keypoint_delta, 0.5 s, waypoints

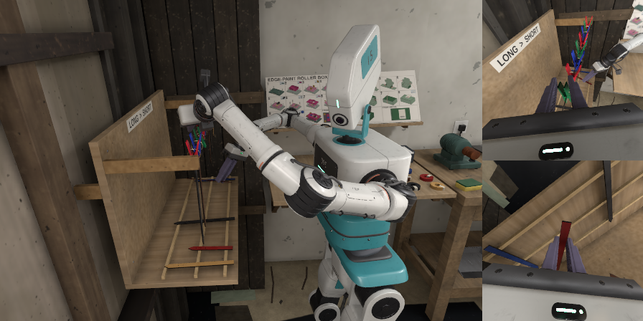R -120 604 1214, -54 83 -15, -51 -47 -72, 17. L -154 269 916, -32 48 82, 93 -1 37, 26. Base. Camera 1658, -2 39 92, 100 5 0

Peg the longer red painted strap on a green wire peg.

R515445396459461447468468505 L499502499488502495514501505 B500500500
